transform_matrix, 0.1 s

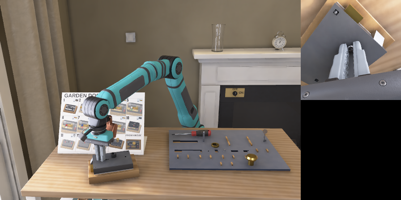R 789 -433 75, 0 0 -100, -29 -96 0, 10. Camera 1789 -126 681, -94 -9 -33, -8 100 -3
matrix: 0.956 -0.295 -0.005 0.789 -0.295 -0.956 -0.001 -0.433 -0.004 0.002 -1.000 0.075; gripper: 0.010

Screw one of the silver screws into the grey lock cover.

matrix: 0.994 -0.107 0.003 0.789 -0.107 -0.994 -0.002 -0.434 0.003 0.002 -1.000 0.076; gripper: 0.025
